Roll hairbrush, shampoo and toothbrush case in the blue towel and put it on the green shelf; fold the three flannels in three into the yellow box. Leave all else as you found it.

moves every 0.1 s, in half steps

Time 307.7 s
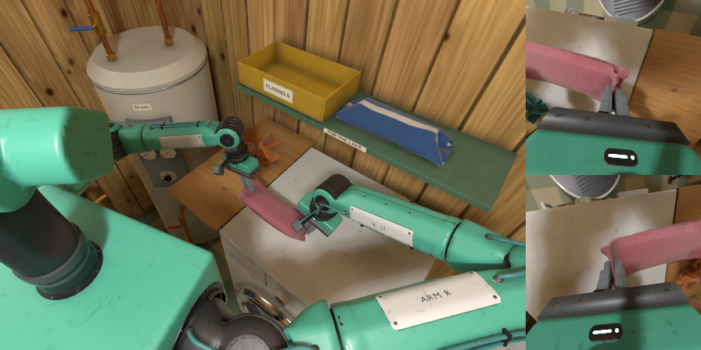C549 R524690362481597517428474564007e588604285 L482692399519597483428526564006e379649416

hold
hold
B500501499
B502509489
B505523471
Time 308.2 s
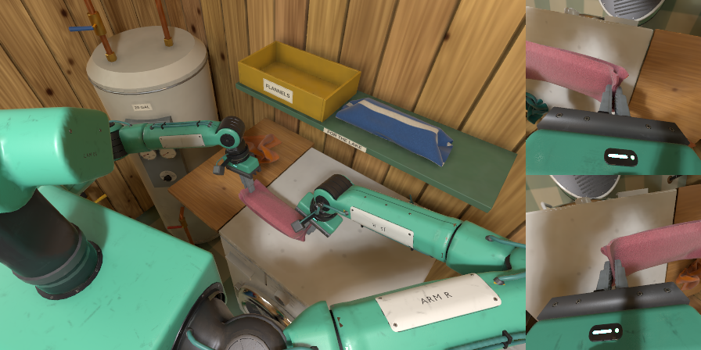C549 R524690361481597517428474565007e587604284 L483691399519597483428526565006e380649417

B509535456
B510539451
B509535457
L500498497500500500506 B505523472
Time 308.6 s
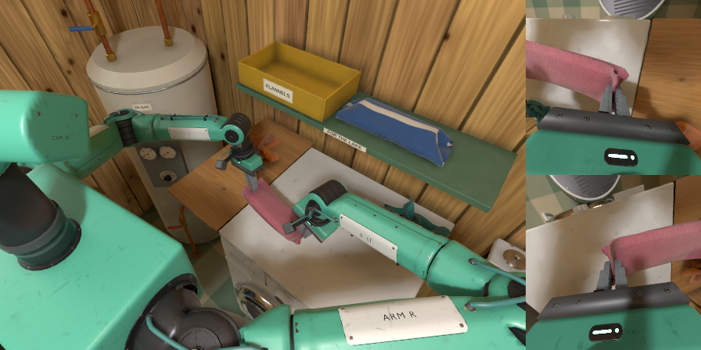C549 R521689359484597520437475574007e574604273 L485692402517596480438526574006e387650432

hold
hold
hold
hold
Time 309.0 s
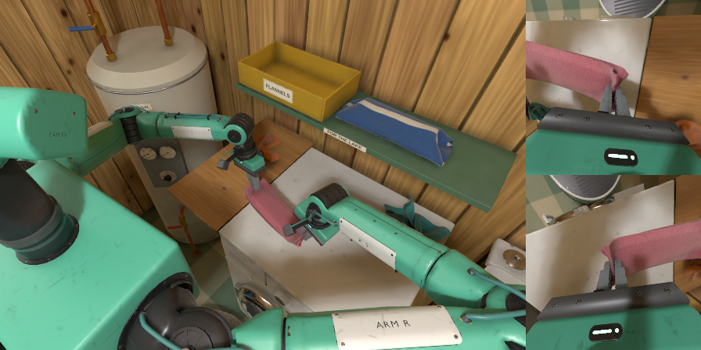C549 R522690357484597520439474575007e572604270 L487691400516597480439526575006e388650434

hold
hold
L497498500
hold
